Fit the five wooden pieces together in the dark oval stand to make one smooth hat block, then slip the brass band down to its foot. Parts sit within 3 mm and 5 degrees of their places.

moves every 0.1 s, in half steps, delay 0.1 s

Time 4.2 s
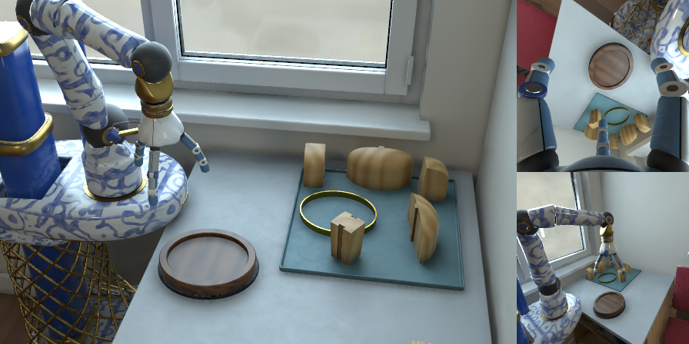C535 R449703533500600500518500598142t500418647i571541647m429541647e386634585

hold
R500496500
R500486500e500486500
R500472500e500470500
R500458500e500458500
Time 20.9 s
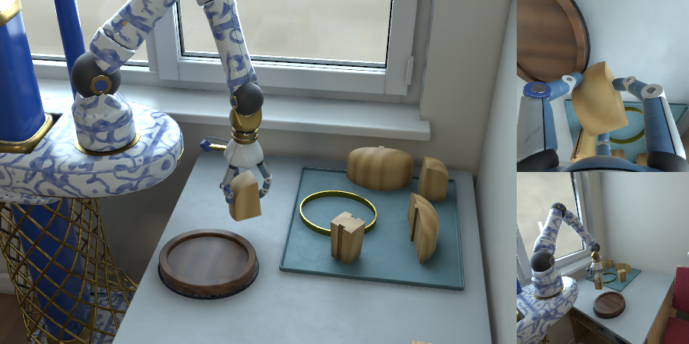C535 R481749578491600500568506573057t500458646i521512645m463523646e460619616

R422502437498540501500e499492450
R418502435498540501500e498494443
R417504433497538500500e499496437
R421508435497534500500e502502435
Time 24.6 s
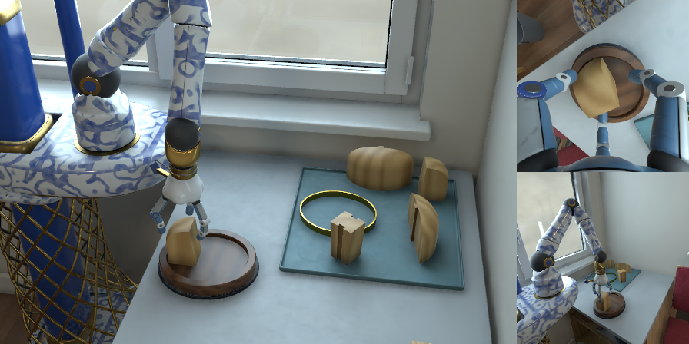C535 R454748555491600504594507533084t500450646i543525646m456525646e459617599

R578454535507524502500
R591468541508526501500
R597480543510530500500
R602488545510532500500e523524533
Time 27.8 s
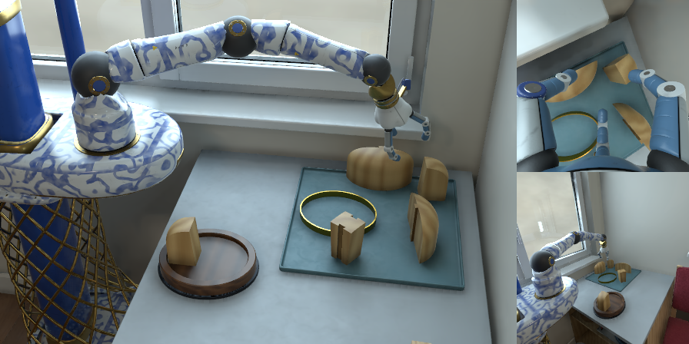C535 R588740617539590519542501409084t500450646i543525646m456525646e485667621

B514500500
B523500500
B529500500
B533500500
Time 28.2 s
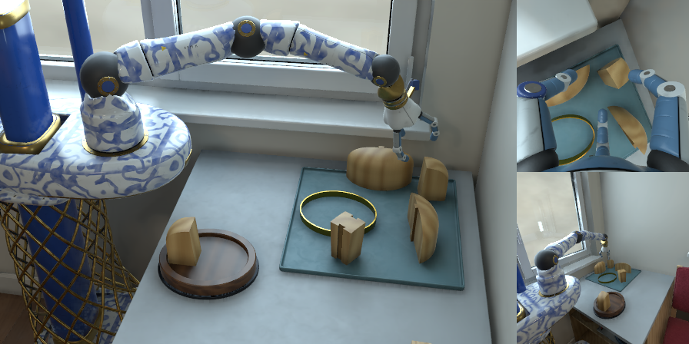C535 R596740616539590519542500409084t500450646i543525646m456525646e494667620

B534500500
B531500500
B524500500
B515500500
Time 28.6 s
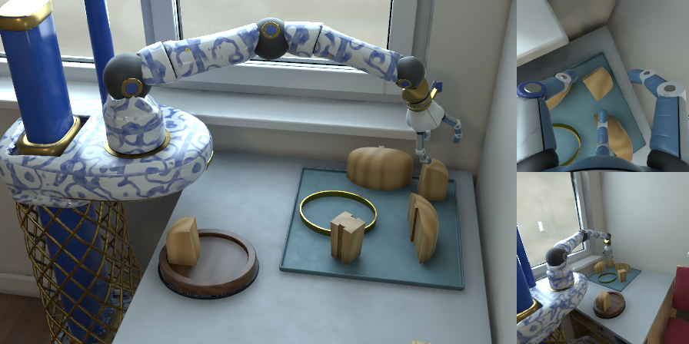C535 R610740613539590519542501409084t500450646i543525646m456525646e506667617

hold
hold
hold
hold
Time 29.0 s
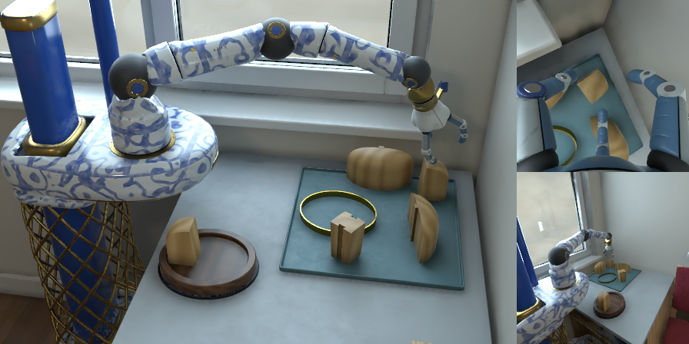C535 R610740613539590519542500409084t500450646i543525646m456525646e507667617

hold
hold
R502512499
R504530499
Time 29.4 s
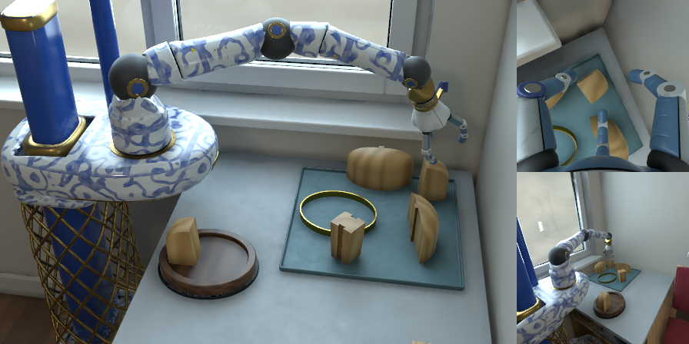C535 R610741613539590519542500409084t500450646i543525646m456525646e508668617

R504556499499498498500
R503576498
R502586499
R500584500
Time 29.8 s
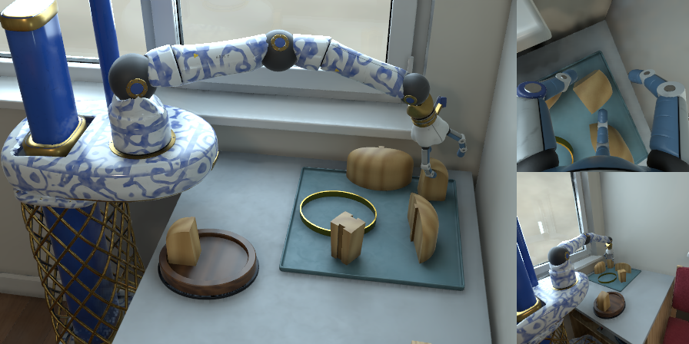C535 R611755613539590519543500410084t500450646i543525646m456525646e509677614

R500562500
R500540500
R500518500
hold
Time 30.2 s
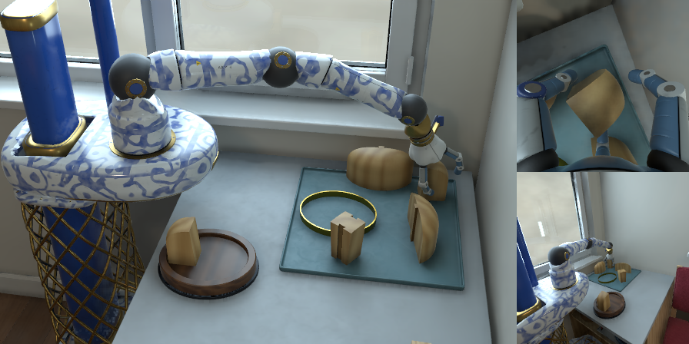C535 R611765613540590519543500410084t500450646i543525646m456525646e509684612

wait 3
Rt500503500i498498500m503499500
Rt500508500i493496500m508496500
Rt500512500i490494500m511494500
Rt500512500i490494500m510494500
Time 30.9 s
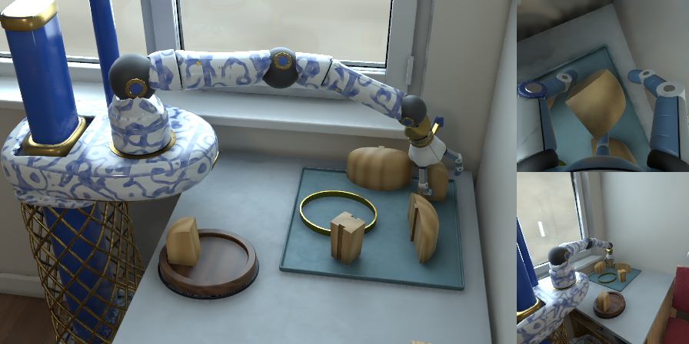C535 R611765613540590519543500410076t500455646i540523646m460523646e509684612

Rt500512500i490494500m510494500
Rt500501500i498499500m502498500
Rt500507498i491495497m511492497
R500500500t500514495i483491493m520486492
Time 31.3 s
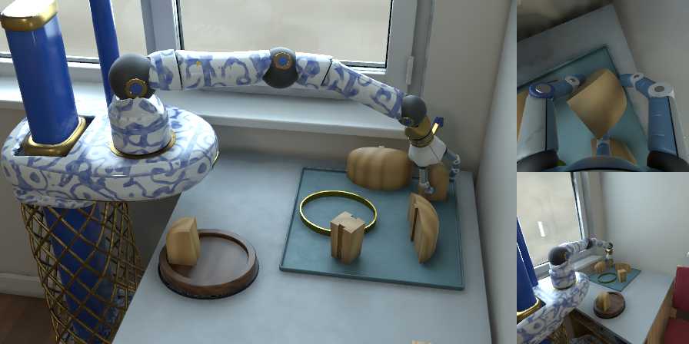C535 R611765613540590519543500410060t500462647i531518646m466521647e509684612

Rt500519493i479488491m524484490
Rt500518494i482490493
R500498500m522484491
R500490500
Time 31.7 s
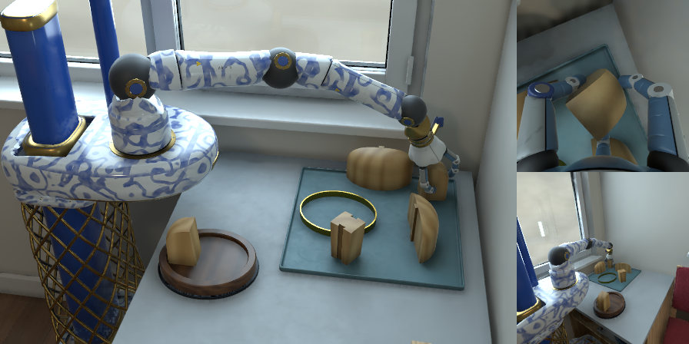C535 R611765613540590519543500410055t500464646i528516645m468521646e509684612

R500478500
R498460501
R498448501m520483492
R498452501
